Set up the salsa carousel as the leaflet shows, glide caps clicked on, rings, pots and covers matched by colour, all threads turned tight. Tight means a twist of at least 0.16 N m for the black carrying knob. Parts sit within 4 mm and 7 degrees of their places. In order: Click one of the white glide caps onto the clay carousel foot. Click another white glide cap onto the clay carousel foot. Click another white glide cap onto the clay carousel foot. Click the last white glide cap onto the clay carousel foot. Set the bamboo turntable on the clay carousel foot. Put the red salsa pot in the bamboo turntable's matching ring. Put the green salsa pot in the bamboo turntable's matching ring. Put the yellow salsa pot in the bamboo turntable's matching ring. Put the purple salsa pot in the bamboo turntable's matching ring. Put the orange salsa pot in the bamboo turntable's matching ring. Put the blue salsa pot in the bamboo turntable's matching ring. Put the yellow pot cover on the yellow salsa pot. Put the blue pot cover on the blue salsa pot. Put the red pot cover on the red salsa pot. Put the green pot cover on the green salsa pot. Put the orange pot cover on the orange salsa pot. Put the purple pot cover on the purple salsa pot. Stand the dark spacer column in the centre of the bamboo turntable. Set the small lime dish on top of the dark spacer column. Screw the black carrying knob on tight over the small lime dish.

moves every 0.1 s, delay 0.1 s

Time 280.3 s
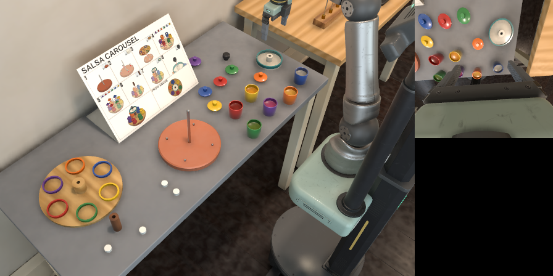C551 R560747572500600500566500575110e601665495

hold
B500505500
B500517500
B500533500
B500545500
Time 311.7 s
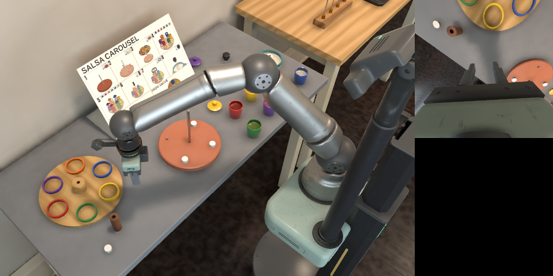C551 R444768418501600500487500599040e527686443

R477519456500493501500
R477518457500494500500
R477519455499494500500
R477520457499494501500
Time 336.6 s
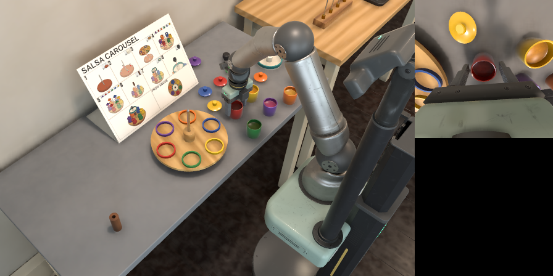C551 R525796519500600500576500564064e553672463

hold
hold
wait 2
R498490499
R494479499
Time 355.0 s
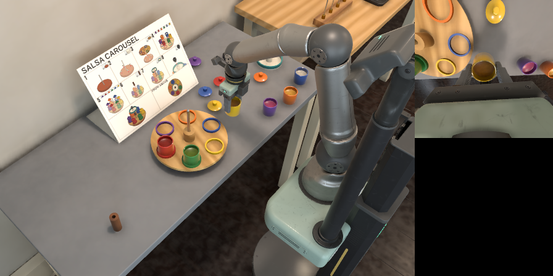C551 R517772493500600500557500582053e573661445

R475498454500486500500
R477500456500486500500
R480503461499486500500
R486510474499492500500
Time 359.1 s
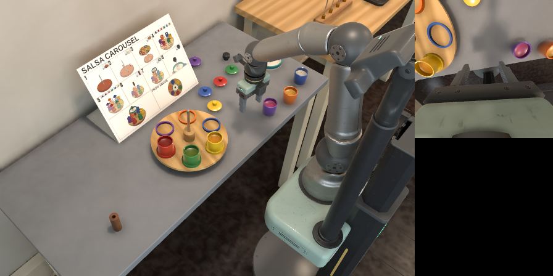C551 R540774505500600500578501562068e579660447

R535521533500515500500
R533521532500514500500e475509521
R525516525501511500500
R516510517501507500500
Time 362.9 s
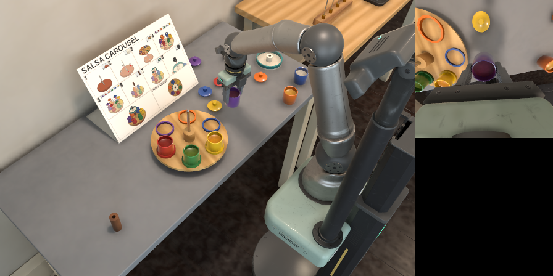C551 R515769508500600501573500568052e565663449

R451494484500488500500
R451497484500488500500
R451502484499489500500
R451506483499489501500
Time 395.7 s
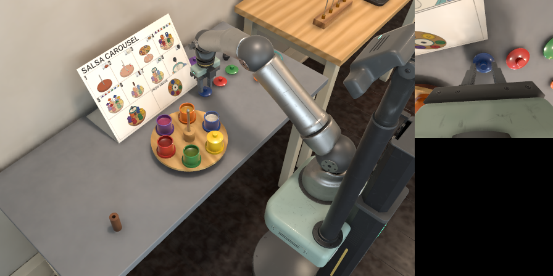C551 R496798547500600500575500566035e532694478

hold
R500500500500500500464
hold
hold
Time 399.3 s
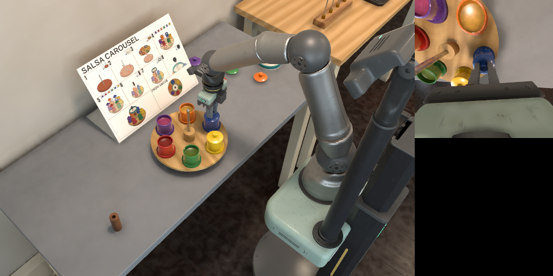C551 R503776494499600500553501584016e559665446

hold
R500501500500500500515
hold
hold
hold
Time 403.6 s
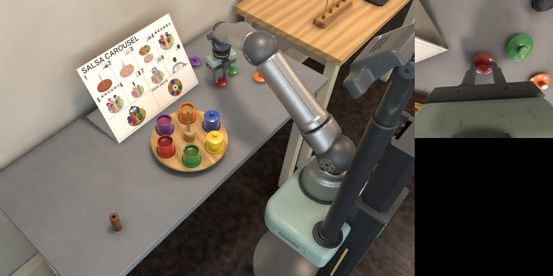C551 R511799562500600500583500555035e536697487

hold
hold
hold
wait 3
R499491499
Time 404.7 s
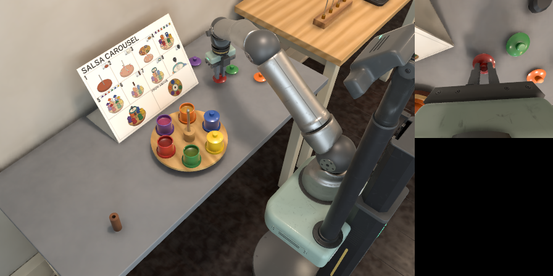C551 R508790558500600500582500558016e537691480

R474473468500491500500
R473475466499491500500
R472475466499491500500
R473475465500491500500
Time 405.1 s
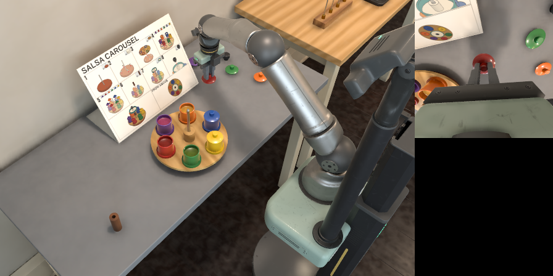C551 R495777541500600500572500570016e538684470

R473477464500491500500e500490475
R474480461500491499500
R475482460500491500500
R477485458499490500500
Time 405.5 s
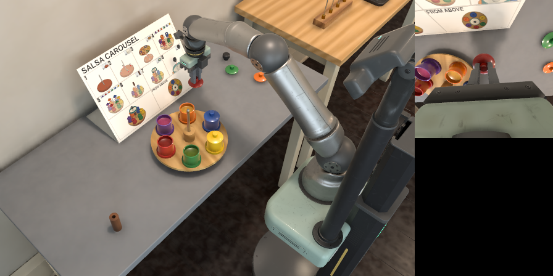C551 R484767524500600501561500579016e539679459

R478489457499490500500
R479493455500490500500
R481495453500490500500
R482499453500490500500
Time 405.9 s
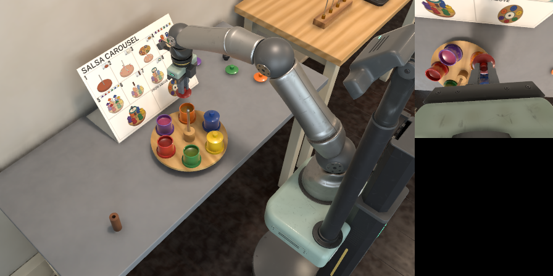C551 R476764507500600500550500587016e541675450

R484502453500490500500
R486504452499490500500
R486506452499490500500e500498481
R487507452500490500500
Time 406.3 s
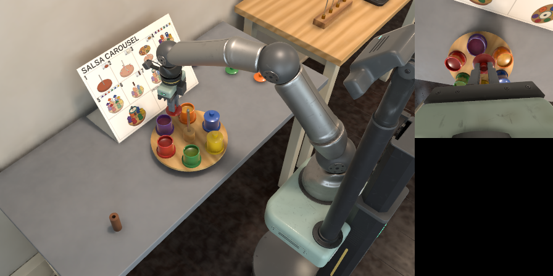C551 R469765486500600500536500593016e542674442

R488507454500490500500
R491505465500492500500
R493503477500495500500
R497502488
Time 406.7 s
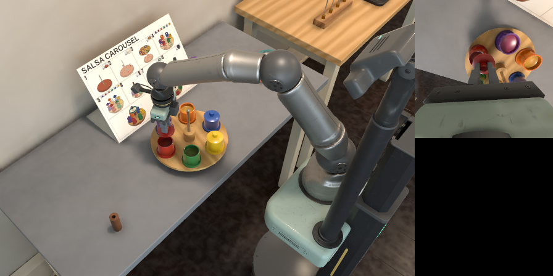C551 R464768468500600500523500597016e542674437

hold
hold
hold
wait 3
R500505500
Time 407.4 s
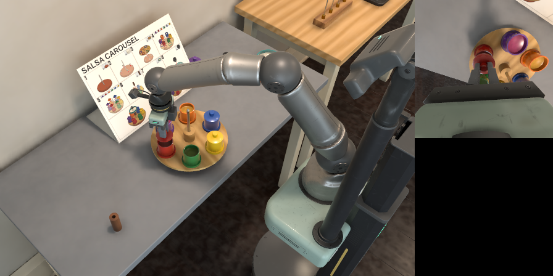C551 R464768466500600500522500598016e542674437

R500511500
R500515500
R500514500
R500511500
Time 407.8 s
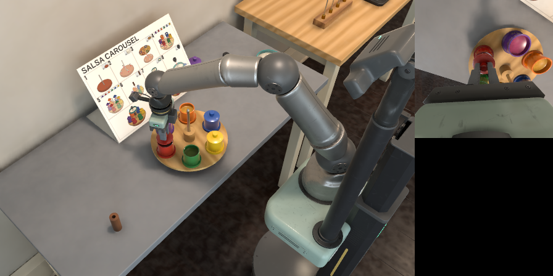C551 R464773466500600500522500598016e540675437

R500508500
R500505500
hold
hold
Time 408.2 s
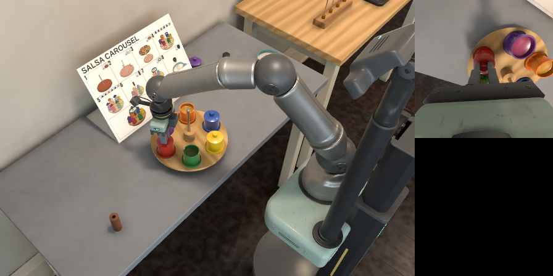C551 R464776466500600500522500598016e539676437

R500501500500500500515
hold
hold
hold
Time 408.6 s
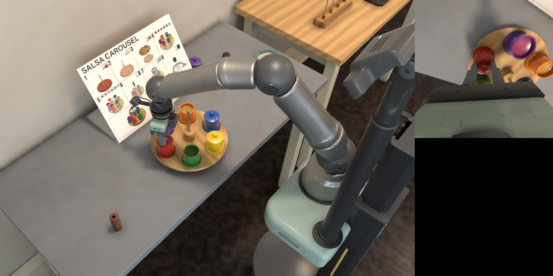C551 R464776466500600500522500598031e539676437

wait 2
R500490501
R502481504
R509480517500504500500
R516484532500507500500
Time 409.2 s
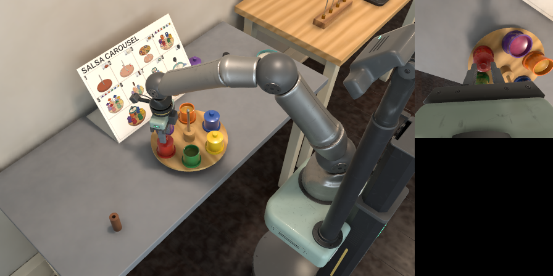C551 R465771468500600500523500597031e542674438

R522489542500509500500
R524494545500510500504
R525498546500510500500e504498512
R525500545500509499500
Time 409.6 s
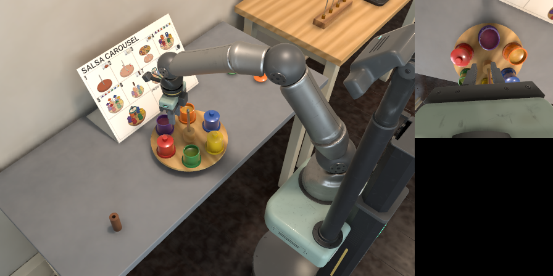C551 R474767486500600500537500593035e545672444

R524502545500509499500
R524505547500510500500
R525507546500511500500
R525509545501512500500
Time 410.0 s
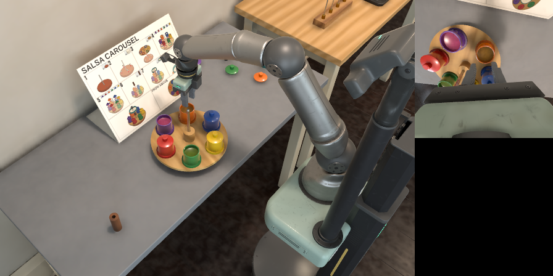C551 R485768507500600499550500587035e545673452

R524511545501511500500
R523512545500510500500
R524513545500510500500e492512522
R524513545500510500500
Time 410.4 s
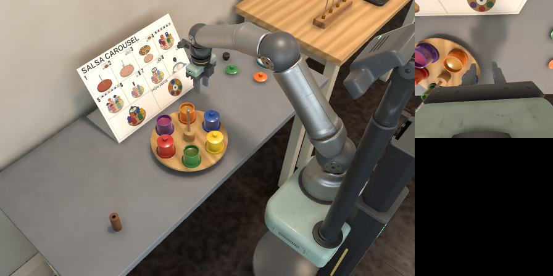C551 R496773527500600499564500577035e542677461

R524513544501510500500
R524513545501510500500
R524513544500510500500
R524513545500510501500
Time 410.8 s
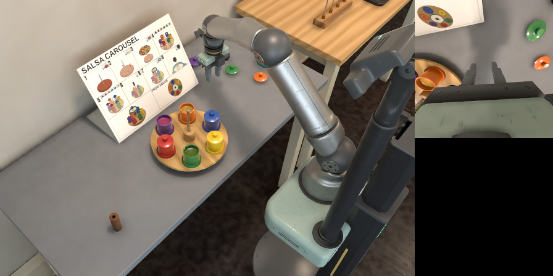C551 R506779547501600500575500566035e540684474

R524513545501510500500
R524512544501510500500
R523513544500510500500e501524531
R523512542500510500500e502526531
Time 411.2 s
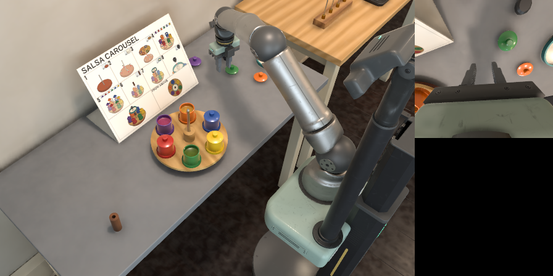C551 R517785567500600500584500554035e541694488

R517510533501508500500e504520524
R512506522501505501500e504513516
R506503511
hold
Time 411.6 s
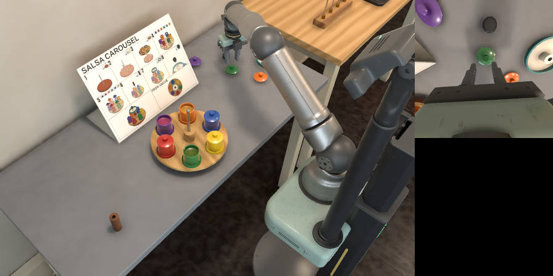C551 R524789580500600500590500544035e542700496

hold
hold
hold
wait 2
R500506500
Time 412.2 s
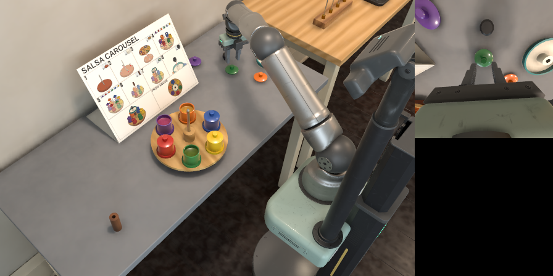C551 R524789580500600500590500545035e542700496

R500514500
R500519501
R500520500
R500516500
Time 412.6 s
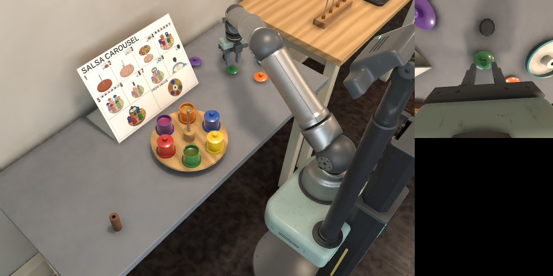C551 R524796580500600500590500545035e541703498

R500510500
R500504500
hold
hold
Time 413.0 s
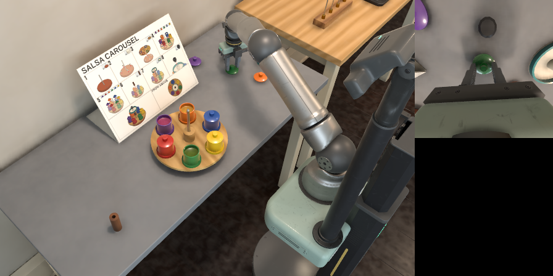C551 R524799580500600500590500545035e541704499

R500500500500500499464
hold
hold
hold
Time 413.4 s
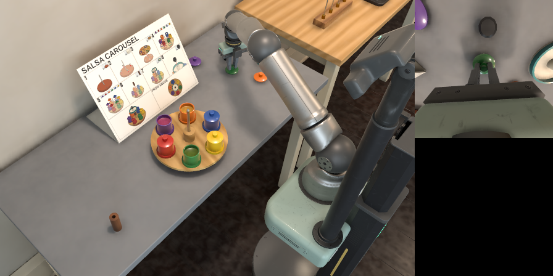C551 R523799580500600500590499545016e540705498

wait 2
R500491499
R499481495
R498474482500497500500
R496473469500493500500
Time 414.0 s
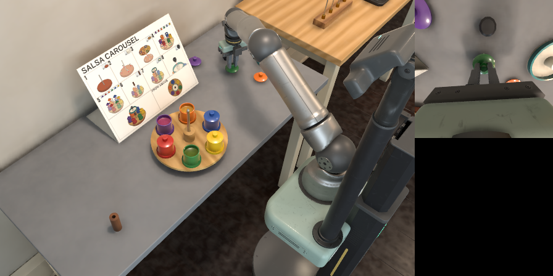C551 R523793578501600500589499545016e541699494

R494472460500491500500
R494474456499491500500
R494476454499491500500
R494476454499491500500
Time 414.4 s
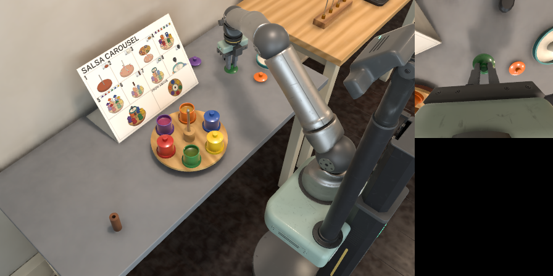C551 R521780558500600501581500558016e545684479

R494476454499491500500e511473463
R494476454499491499500
R492477454500490499500
R491479453500490500500
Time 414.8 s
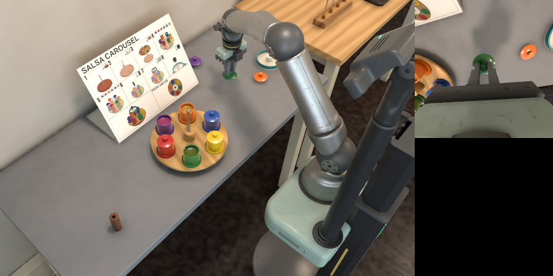C551 R518771540500600500573500568016e552672463

R490481452499490500500
R488483453499490500500
R485486453500490500500
R484489452500490499500
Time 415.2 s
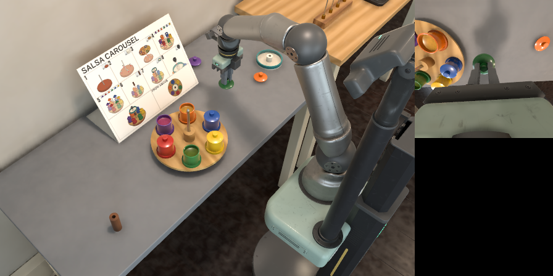C551 R514763519500600500562500578016e562664451

R483492452499489499500
R481495452499489500500
R479498452500490500500
R478500453500490500500
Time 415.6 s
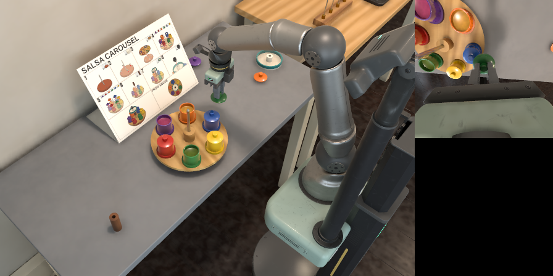C551 R505760495500600501547499588016e569662444

R477502454499489500500
R476503454499489500500
R476504454500490500500
R476504455500490501500
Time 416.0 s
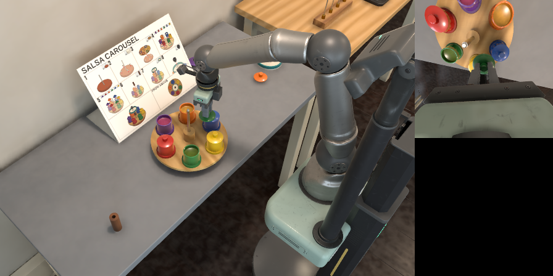C551 R495761474501600500532499595016e568662440

R477505456500489501500
R480508460500490500500
R487513474500494500500e487505491
R493516488500498500500
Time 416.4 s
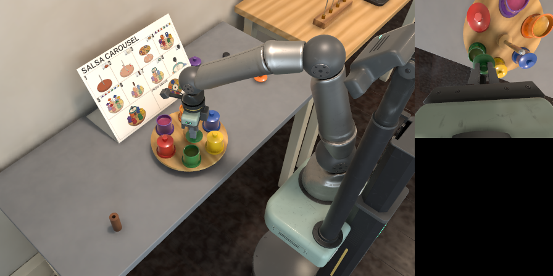C551 R487764458500600501519499598016e563663436

R498511496
hold
hold
hold
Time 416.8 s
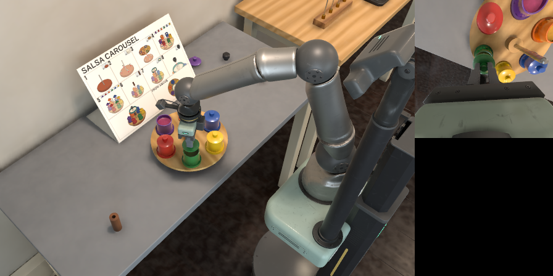C551 R486768456500600501518499598016e561664435

hold
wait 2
R500506500
R500512500
R500514500
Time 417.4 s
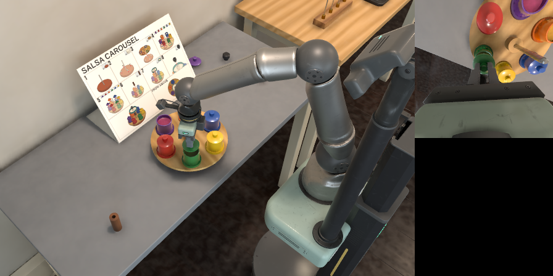C551 R486770456500600501518499598016e560664435

R500513500
R501511500
R500509501
R500505500
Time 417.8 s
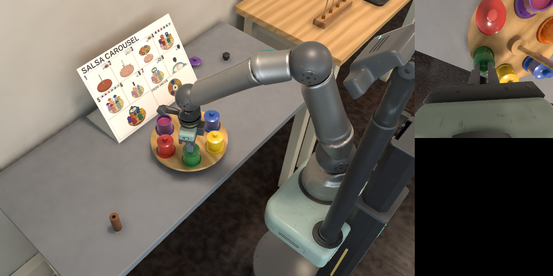C551 R486775456500600501518499598016e557665435

hold
hold
R500501500500500500516
hold
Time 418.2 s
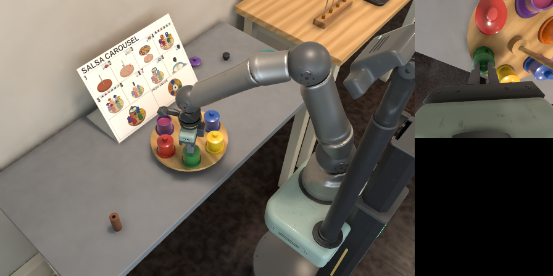C551 R486776457500600501518499598016e557665435

hold
hold
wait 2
R500490501
R502480504
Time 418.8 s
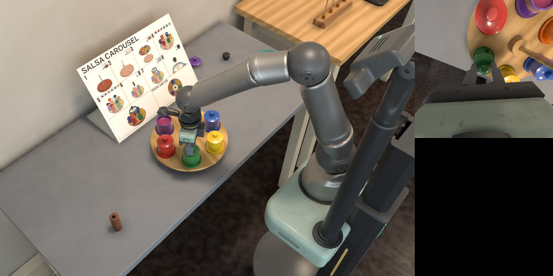C551 R486776457500600501518499598032e558665435

R510480516500504500500
R519484530500509500500
R525490540499511500500
R527495544499512500503
